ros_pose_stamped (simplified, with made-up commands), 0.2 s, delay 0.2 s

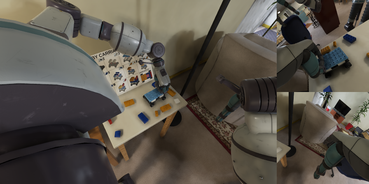R 596 73 1000, 0 0 -100, 100 0 0, 119, tips 21 -14 152, 30 130 154, 6 130 155. L 517 409 816, 0 0 -100, -1 100 0, 0, tips 24 -48 133, 28 -65 135, 9 -54 89. Base. Head 58 53. Camera 143 63 1456, 31 51 -80, 85 -52 0
right_pose: {position: {x: 0.5965, y: 0.0734, z: 0.9997}, orientation: {x: 0.707, y: 0.707, z: 0.000, w: 0.000}}
right_gripper: {position: 0.1190}
right_thumb: {thumb_x: 0.0213, thumb_y: -0.0135, thumb_z: 0.1519}
right_index: {index_x: 0.0300, index_y: 0.1296, index_z: 0.1536}
right_middle: {middle_x: 0.0057, middle_y: 0.1303, middle_z: 0.1545}
left_pose: {position: {x: 0.5170, y: 0.4090, z: 0.8162}, orientation: {x: -0.007, y: 1.000, z: 0.001, w: 0.000}}
left_gripper: {position: 0.0000}
left_thumb: {thumb_x: 0.0240, thumb_y: -0.0481, thumb_z: 0.1329}
left_index: {index_x: 0.0278, index_y: -0.0649, index_z: 0.1354}
left_middle: {middle_x: 0.0085, middle_y: -0.0541, middle_z: 0.0888}
base: {forward: 0.0000, left: 0.0000, turn_left: 0.000}
head: {pan: 1.021, tilt: 0.930}

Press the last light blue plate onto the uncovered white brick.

right_pose: {position: {x: 0.5965, y: 0.0734, z: 0.9995}, orientation: {x: 0.707, y: 0.707, z: 0.000, w: 0.000}}
right_index: {index_x: 0.0300, index_y: 0.1295, index_z: 0.1536}
right_middle: {middle_x: 0.0057, middle_y: 0.1302, middle_z: 0.1545}
left_pose: {position: {x: 0.5173, y: 0.4085, z: 0.8034}, orientation: {x: -0.007, y: 1.000, z: 0.002, w: 0.000}}
left_gripper: {position: 0.0004}
left_thumb: {thumb_x: 0.0242, thumb_y: -0.0495, thumb_z: 0.1319}
left_index: {index_x: 0.0278, index_y: -0.0635, index_z: 0.1347}
left_middle: {middle_x: 0.0086, middle_y: -0.0541, middle_z: 0.0857}
base: {forward: 0.0000, left: -0.0001, turn_left: 0.000}
